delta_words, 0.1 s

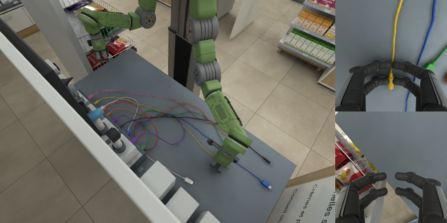R -369 750 821, 0 100 0, 21 0 -98, 15, tips 19 -16 130, 18 16 130, -18 16 131, -18 -16 131. L 242 825 230, 0 100 0, 64 0 77, 0, tips 18 8 130, 18 -6 130, -18 -10 129, -18 10 129. Base. Camera 821, 0 85 52, 100 -1 0

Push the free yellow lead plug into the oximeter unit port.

R near 1 close 1t500500500i500500500m500500500r500499500 L up 9 away 1t500481485i500528477m500526480r500474480 B500500500
